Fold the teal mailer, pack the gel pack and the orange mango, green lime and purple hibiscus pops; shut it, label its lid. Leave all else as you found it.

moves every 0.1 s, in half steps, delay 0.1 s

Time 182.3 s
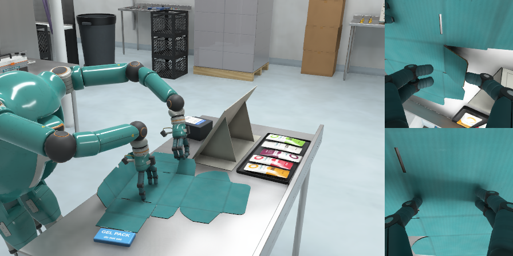C522 R460694581514599499522498598094t500444646i512554646m488556647e402626526 L493683623515591462530532590048t500533630i512468631m488468631e436610699

L512538543490504503500t500496500
Rt500502500i500500501 L512566532t500502501
L502560501497500501500t500505501
Ri500501501 L495524473t500505500
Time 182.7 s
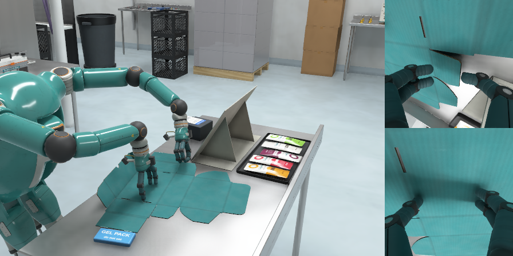C522 R459694581514599499522498598093t500445645i512554646m488556647e402627526 L494693630512590457531538587044t500529630i512468631m488468631e435617704

Rt500501500 L492484459
Ri500502501 L489462454e506470477
L491454450
Rt500500501 L488456445
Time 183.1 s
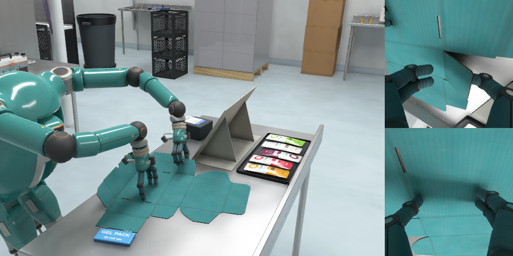C522 R459694581514599499522498598093t500445645i512554646m488556647e402626526 L492690622512589457531538587048t500533630i512468631m488468631e436617700

Ri500503501 L485468437
L485484431
Rt500499500 L485504431507498498500
Ri500504501 L486524433517496495500e510492421
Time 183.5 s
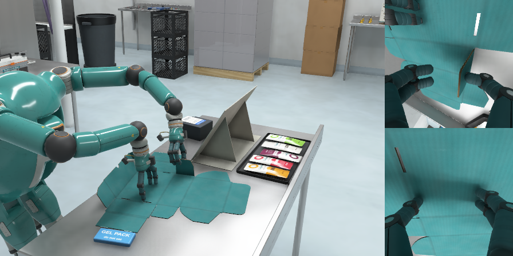C522 R459694581514599499522498598093t500445646i512554647m488556647e402626526 L489683607512590457531538587049t500534630i512468631m488468631e438613692

L490538441521494495500e504492412
Ri500505500 L492548452523494496500t500499500
Ri500505500 L495546468517496495500
Rt500499499i500505500 L497536484510498497500t500499500
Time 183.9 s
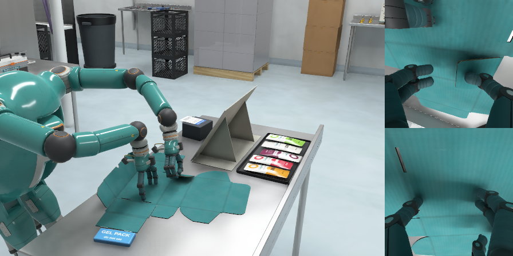C522 R459694581514599499522498598093t500444646i512554647m488556647e401626526 L486690597517594470529524593048t500534629i512468631m488468631e438612674

Rt500498499i500505500 L500520494
hold
Rt500499500i500506500 L504486512493502502500
Rt500500501 L509452535481504506500
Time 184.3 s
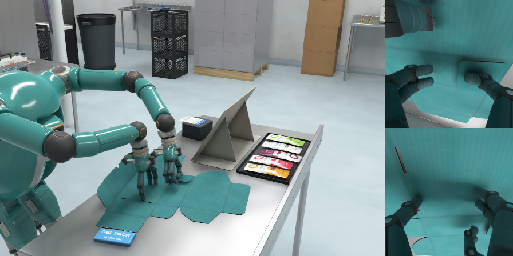C522 R459694580514599500522497598095t500443645i512555647m488556647e401626526 L486694595518595474529520594047t500533629i512468631m488468631e438614670

L516428557475506506500
L517424566476506506500
Rt500501500 L511430564485504505500e490474579
Rt500501500 L503436561496502505500t500501500e487462559
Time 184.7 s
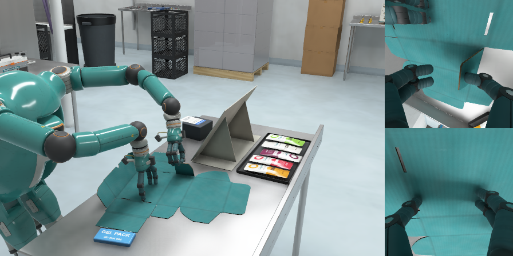C522 R459694581514599499522498598095t500443646i512554647m488556647e401626526 L488679606513590459531536588047t500533629i512468631m488468631e438611687

L492458567507500505500
Ri500507499 L482490585513498505500
L475518599517498506500
L474524606519498507500
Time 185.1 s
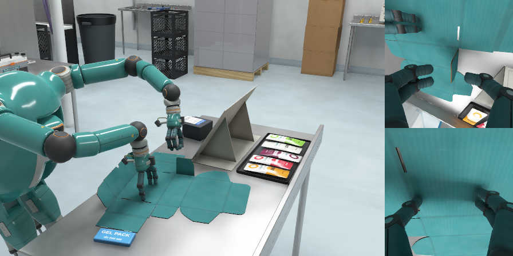C522 R459694580514599499522498598095t500443646i512555647m488556647e401626526 L486672620511592462530533590048t500533629i512468631m488468631e435604700

L473524603519498507500e475484557
L473524603519498507500e475484551
Ri500507500 L475524599519498507500e474488548
L477524592517498506500
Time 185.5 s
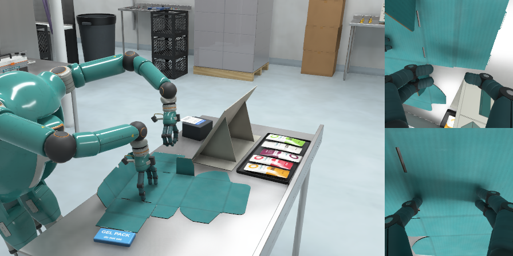C522 R459694580514599499522498598095t500443646i512555646m488556647e402626526 L479677646507597477527520594048t500533629i512468631m488468631e429602713

L481528576514498507500
L489530553509498505500
L495532530506500502500
L498534512
